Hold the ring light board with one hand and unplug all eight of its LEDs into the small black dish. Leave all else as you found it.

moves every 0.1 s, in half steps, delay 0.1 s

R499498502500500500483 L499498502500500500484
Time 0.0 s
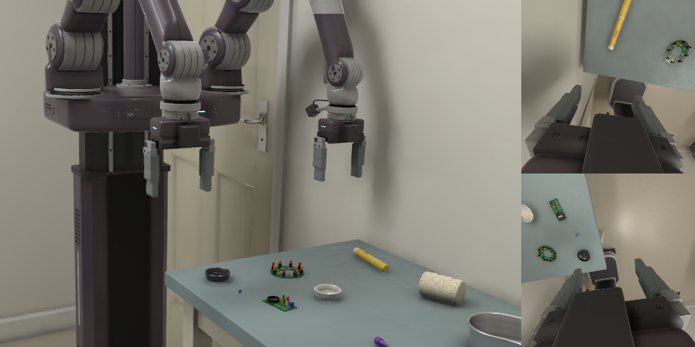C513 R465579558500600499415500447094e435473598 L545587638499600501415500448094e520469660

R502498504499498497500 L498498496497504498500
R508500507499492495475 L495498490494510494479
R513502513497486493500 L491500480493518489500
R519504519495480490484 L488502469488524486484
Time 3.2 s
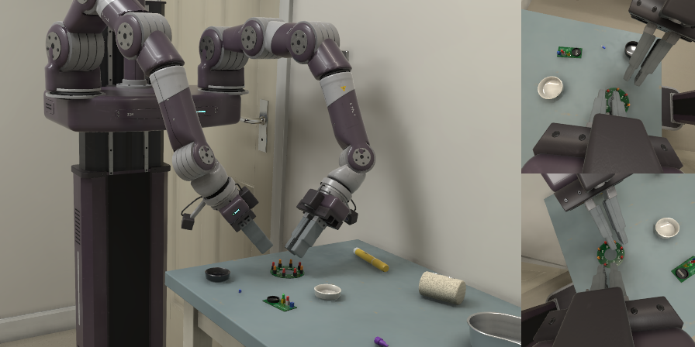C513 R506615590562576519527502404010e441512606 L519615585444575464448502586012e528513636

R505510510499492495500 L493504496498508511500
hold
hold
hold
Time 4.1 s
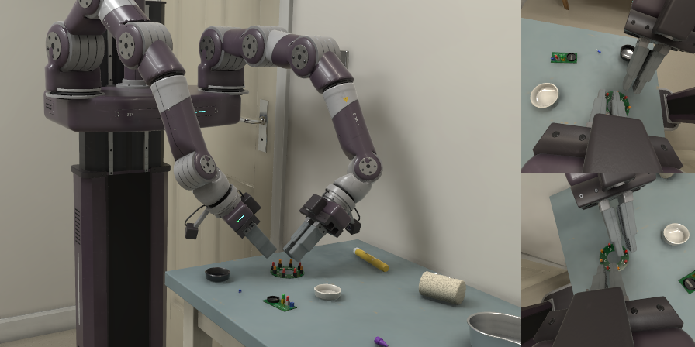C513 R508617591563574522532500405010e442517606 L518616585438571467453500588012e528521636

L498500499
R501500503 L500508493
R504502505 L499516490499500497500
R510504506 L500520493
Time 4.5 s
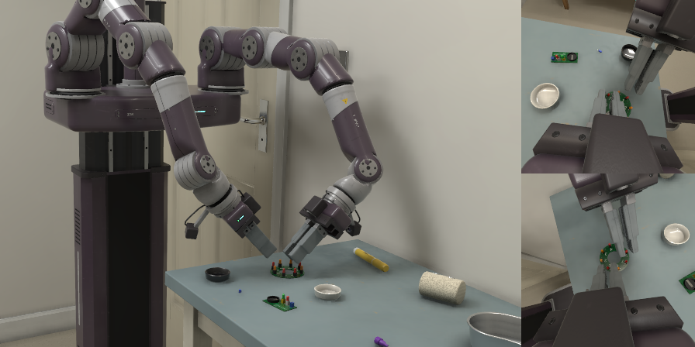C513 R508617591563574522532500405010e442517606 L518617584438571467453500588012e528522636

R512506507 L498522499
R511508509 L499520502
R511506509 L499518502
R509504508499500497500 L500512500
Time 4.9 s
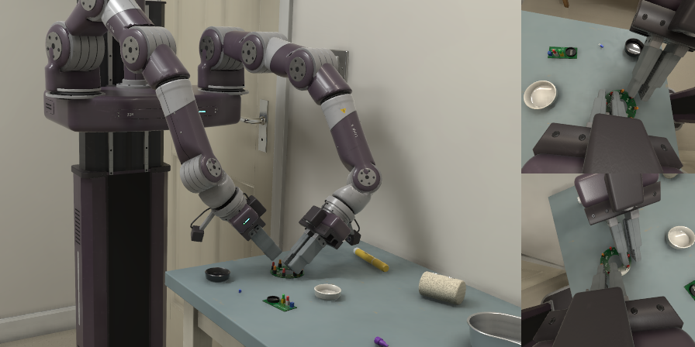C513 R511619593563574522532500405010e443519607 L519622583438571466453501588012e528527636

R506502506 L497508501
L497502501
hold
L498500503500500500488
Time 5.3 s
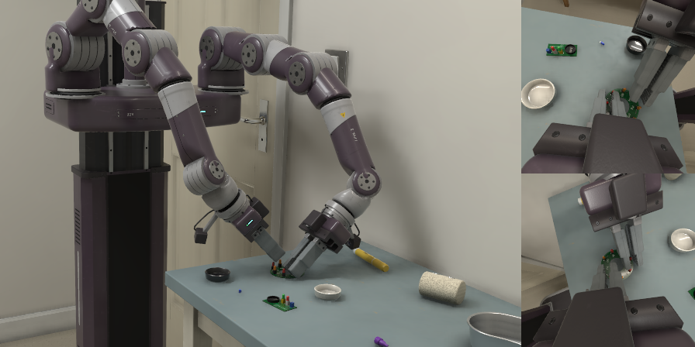C513 R512619594564574522532500405010e444520607 L519624583438571466453501588012e527530636

hold
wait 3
L497504501
L497506501
hold
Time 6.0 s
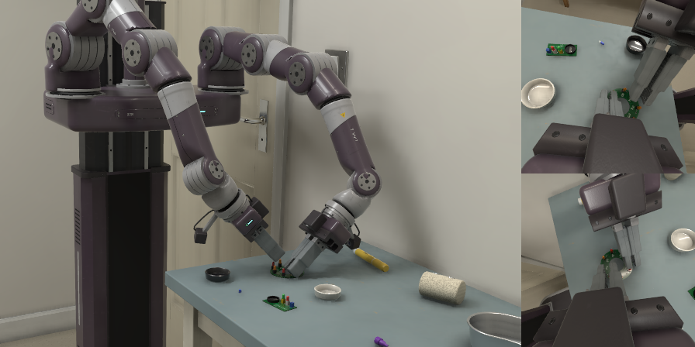C513 R512619594564574522532500405010e444520607 L519624583438571466453501588005e527530636

hold
hold
hold
R500506500
R502512501
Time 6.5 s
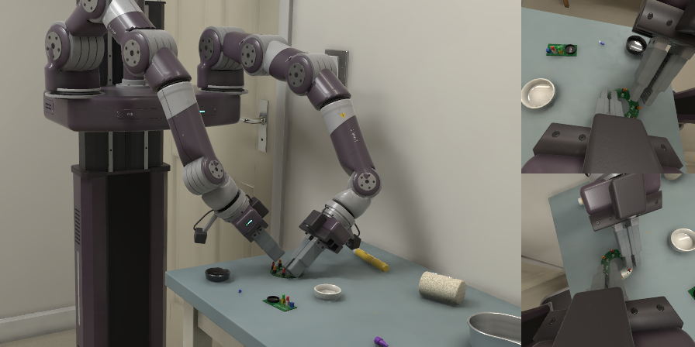C513 R512619594564574522532500405010e444521607 L519624583438571466453501588005e527530637

R499512502
R499508502
hold
hold
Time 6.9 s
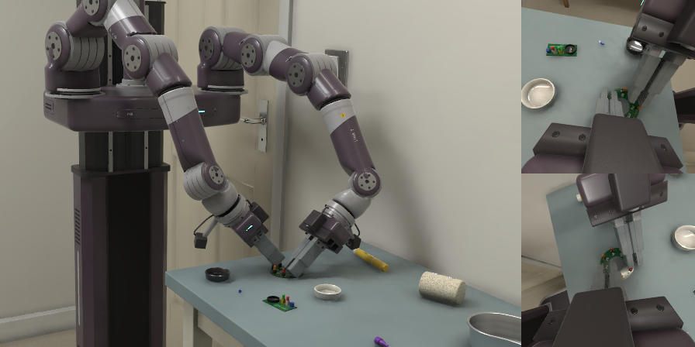C513 R512622594564574522532500405010e445523607 L519624583438571466453501588005e527530637

hold
R498498499500500500490
hold
hold
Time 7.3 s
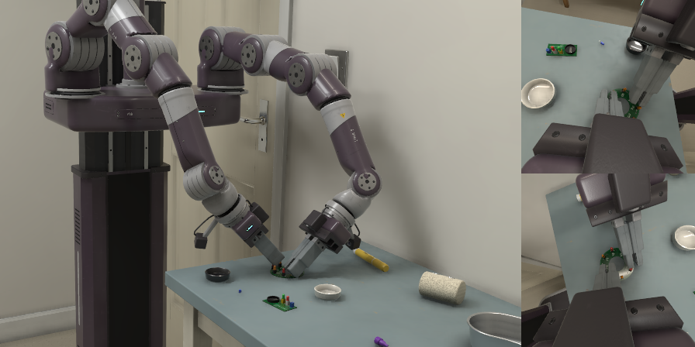C513 R512622594564574522532500405004e445523607 L519624583438571466453501588005e527530637

hold
R500496500
R500492500
R500484500
R499476502
R494476499500500500500
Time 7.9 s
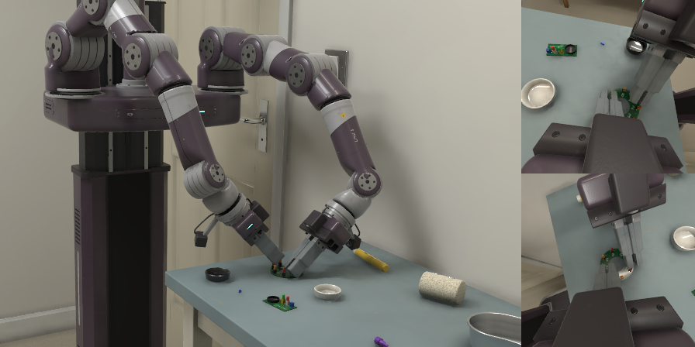C513 R512621594564574522532500405004e445522607 L519624583438571466453500588005e528530637

R484484495
R473490486e490484485
R460494478
R445498471
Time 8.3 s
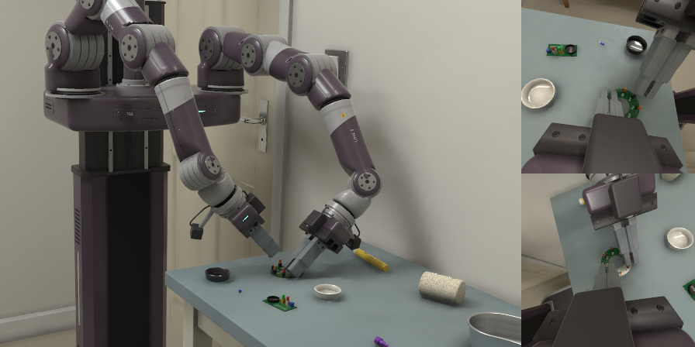C513 R509617592564574521532500405004e443517606 L519624583438571466453501588005e527530637

R434500467
R428500464
R428500464
R435502468
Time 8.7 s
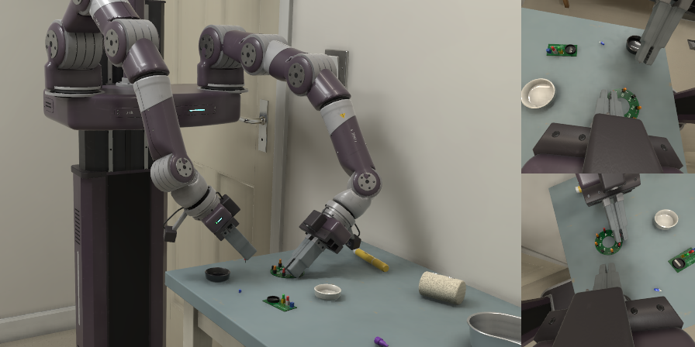C513 R496617585564574521532500405004e435516601 L519624583438571466453501588005e527531637

R448504473
R465504484
R485502493
hold
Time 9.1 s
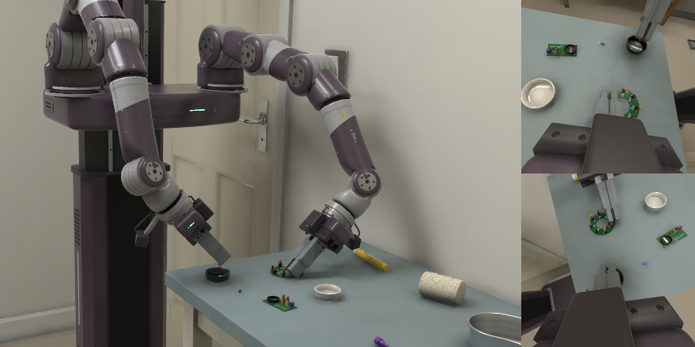C513 R485617579564574522532500405004e429516597 L519624583438571466453501588005e527531637

hold
hold
hold
R498510499
R498520499
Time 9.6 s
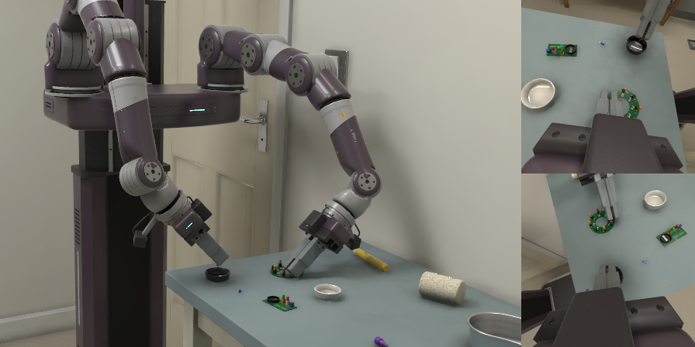C513 R485618579564574522532500405004e429516597 L519624583438571466453501588005e527531637

R498518499
R500506500500502500510
R500500500500502500507
hold
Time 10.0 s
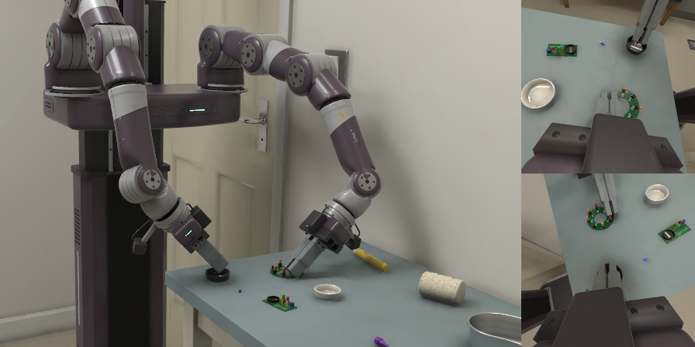C513 R485621579564574522532500405006e429519596 L519624583438571466453501588005e527530637

R499490502
R502482504
R518486513
R538494523
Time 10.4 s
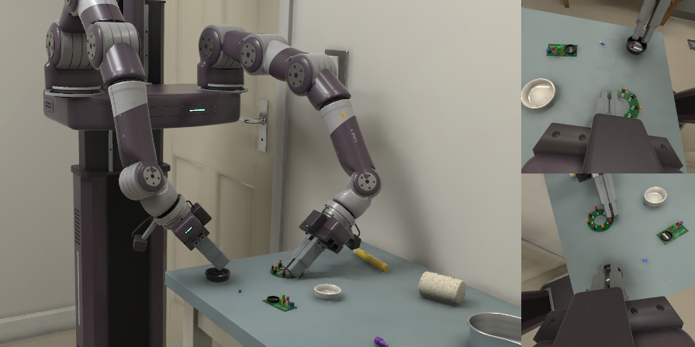C513 R485619579564574521531500405011e429517597 L519624583438571466453501588005e527531637

R558500535
R573500546
R579498550
R578498549
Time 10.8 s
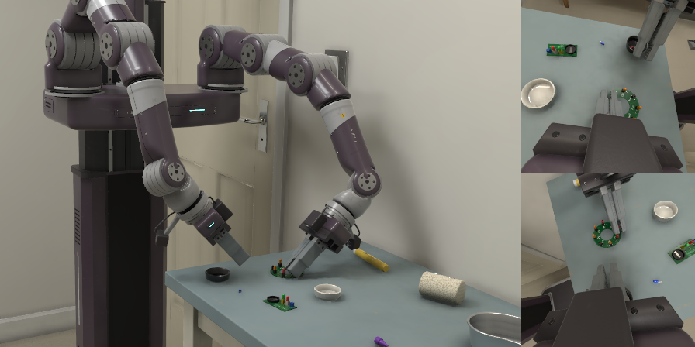C513 R494619585564574521531500405011e436517602 L519624583438571466453501588005e527531637

R571498545
R561498539
R543500529
R528504519
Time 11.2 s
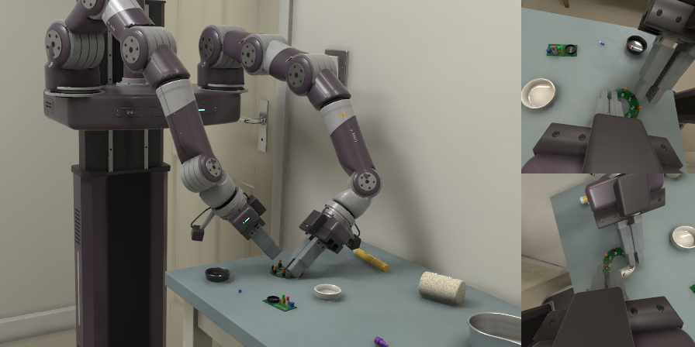C513 R511619595564574521532500405011e444519609 L519624583438571466453501588005e527530637

R514508508
R501514503
R498512499
R498508499
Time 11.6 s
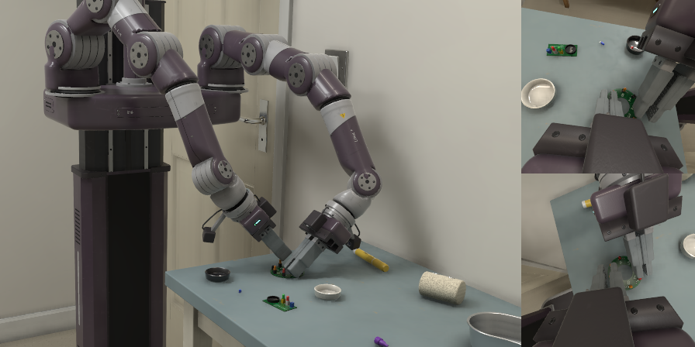C513 R516621598564574521531500405011e447522610 L519624583438571466453501588005e527530637

hold
hold
hold
R500500500500500500489
hold
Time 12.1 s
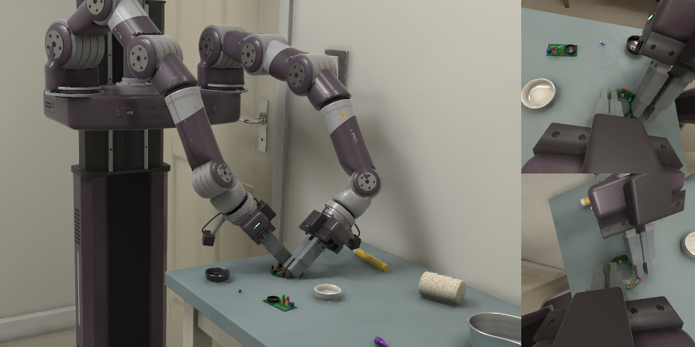C513 R516622598564574521531500405011e447523610 L519624583438571466453501588005e527530637

R499498502
hold
R499496502
R500492500
R500484500
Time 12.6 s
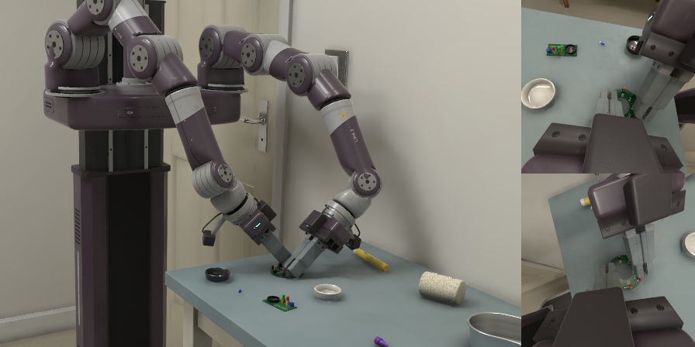C513 R516622598564574521531500405004e447523610 L519624583438571466453501588005e527530637

R498476499
R492474498498498499500e500474496 Le499506497
R484482492
R471490482
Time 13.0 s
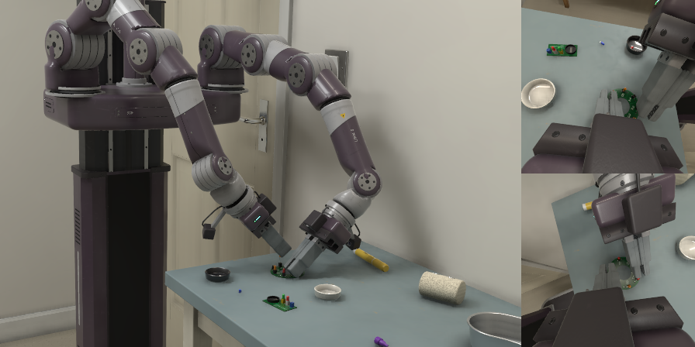C513 R516618598564574521532500405004e446519610 L519624583438571466453501588005e528530637

R454494472
R437498462
R426500455
R419502453
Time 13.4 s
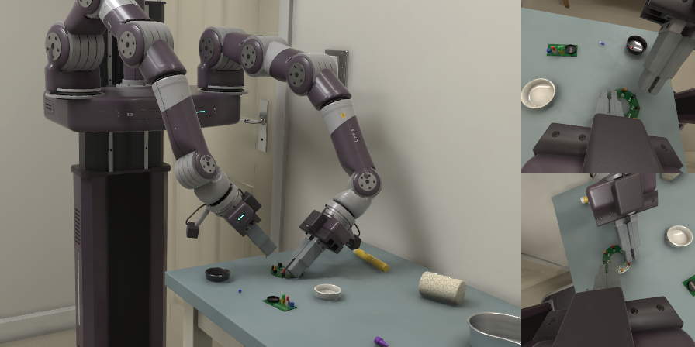C513 R506616592564574521532499405004e441516606 L519624583438571466453501588005e528530636

R420500451
R425502457
R439504465
R461504476
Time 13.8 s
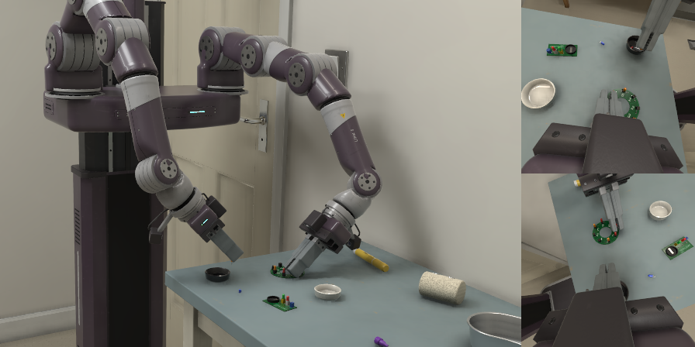C513 R490617582564574521532500405004e431515599 L519624583438571466453501588005e528530636

hold
hold
R499500502
hold
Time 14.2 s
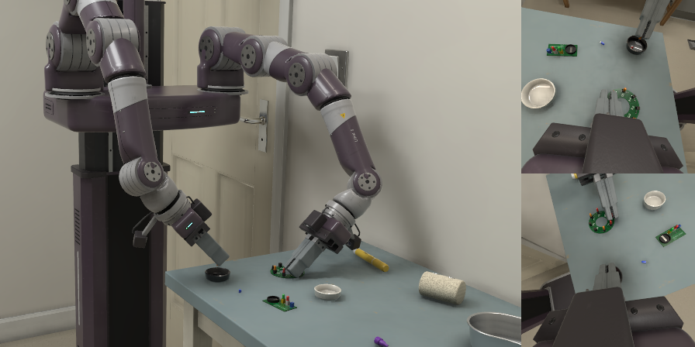C513 R485618579564574521532500405004e429516597 L519624583438571466453501588005e528530636

R499504502
R499516502
R499518502
R499512502500502500500
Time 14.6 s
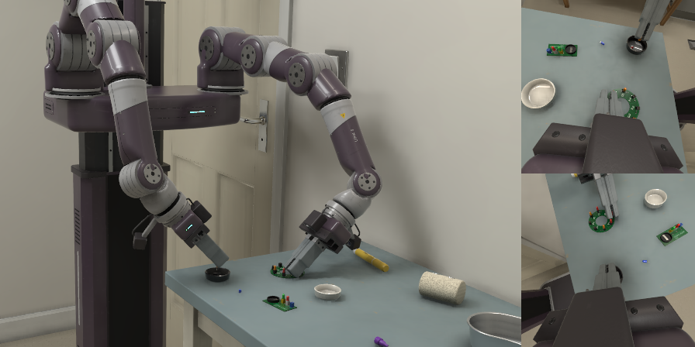C513 R485619579564574522532500405004e429517597 L519624583438571466453501588005e528530636

R499504502500502500510
R499500502500500500507
R500498500
hold
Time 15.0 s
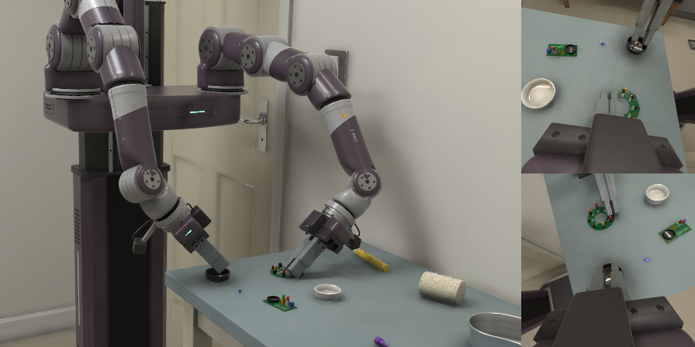C513 R485621579564574521532500405012e429519597 L519624583438571466453501588005e528530636

R499494502
R499486502
R512484507
R534490518
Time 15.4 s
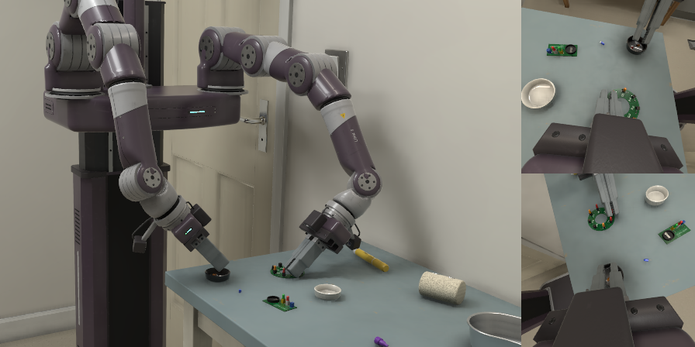C513 R485620579564574521532500405011e429518597 L519624583438571466453501588005e528530636

R559496531
R577498542
R589498549
R594500552
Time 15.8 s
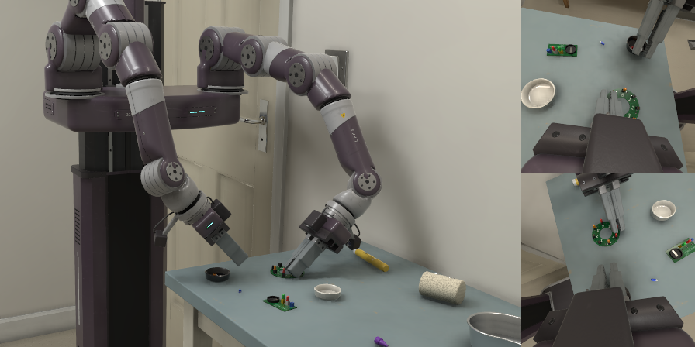C513 R496619585564574521532500405011e435517601 L519624583438571466453501588005e528530636

R590498548
R579498543e548508525
R561500535e541508518
R542504523e524514514 Le497506501
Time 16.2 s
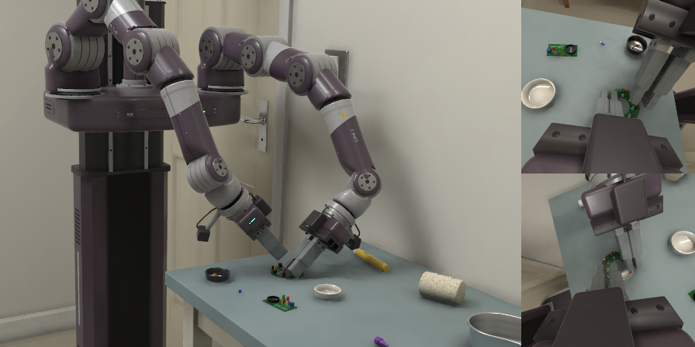C513 R514619594564574521532500405011e447520608 L519624583438571466453501588005e528530636

R523506512
R509510505
R499514502
R498510499
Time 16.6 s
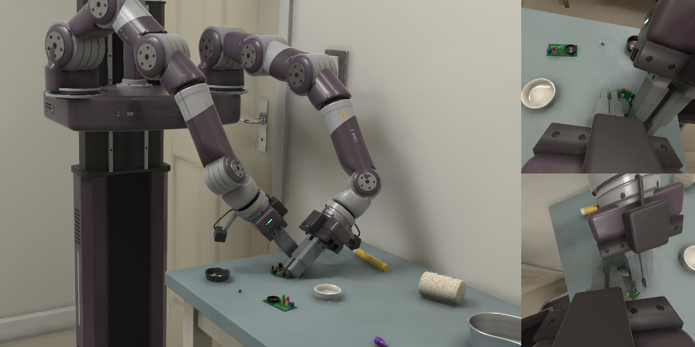C513 R522620599564574522532500405011e450523610 L519624583438571466453501588005e527530636

hold
R499500502
R499500502
hold
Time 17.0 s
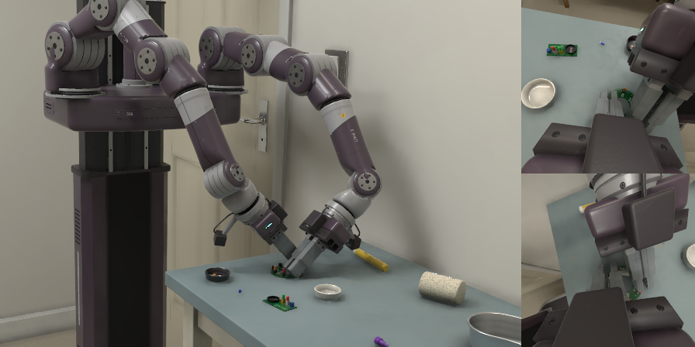C513 R522622599564574521532500405011e450524610 L519624583438571466453501588005e528530637

hold
hold
R500498500500500500489
hold
hold
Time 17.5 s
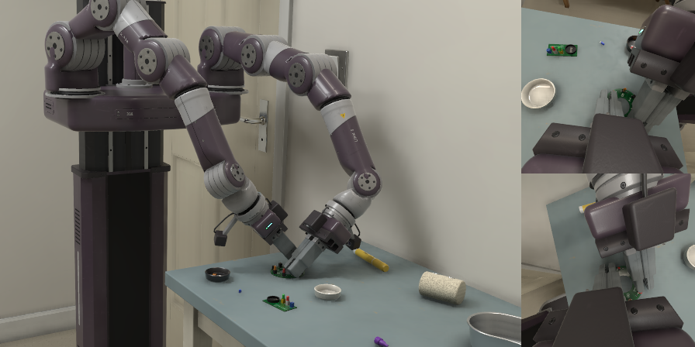C513 R522622599564574521532500405004e450524610 L519624583438571466453501588005e528530637

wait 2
R498494499
R498488499
R498480499
R497476498
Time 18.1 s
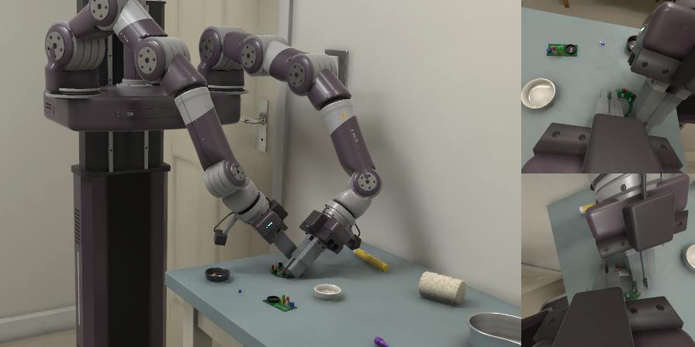C513 R522622599564574522532500405004e450524610 L519624583438571466453501588005e527530636

R487480494
R474486489
R453492477 L496502502
R434496467 L496496502
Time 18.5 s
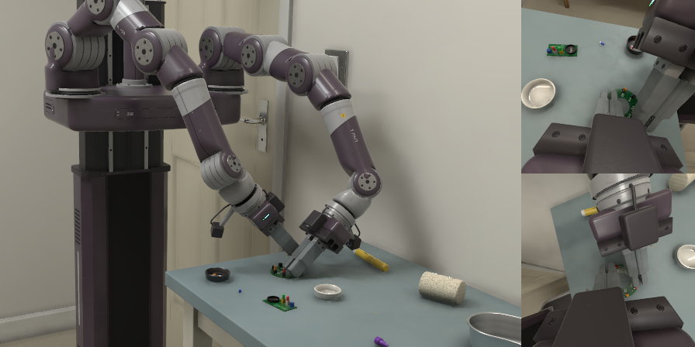C513 R520617598564574521532500405004e448519610 L519624583438571466453501588005e528530637

R418498458
R409498454 L496496502500500500510
R402498453 L496496502500500500507
R404500454 L499494502
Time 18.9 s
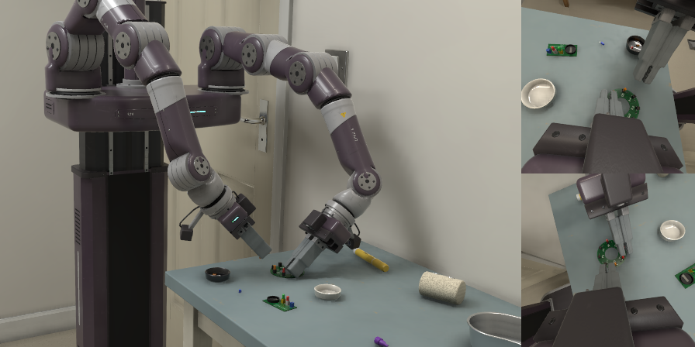C513 R503617588564574521532500405004e439516604 L519624583438571466453501588013e528529636

R421504461 L499476502
R439506470 L499462502
R465504484 L499470502
hold
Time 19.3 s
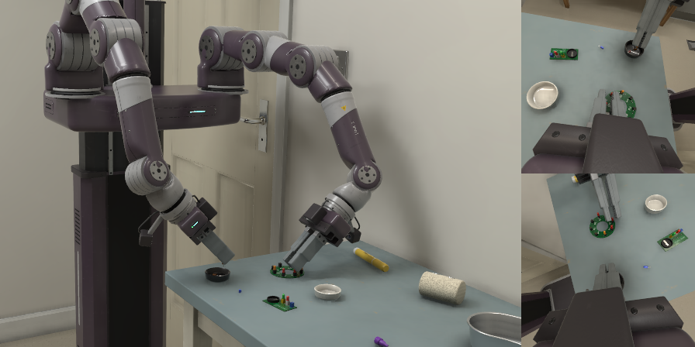C513 R486617579564574521532500405004e429516598 L519619583438571466452501588012e528525636

L500496500
hold
hold
hold
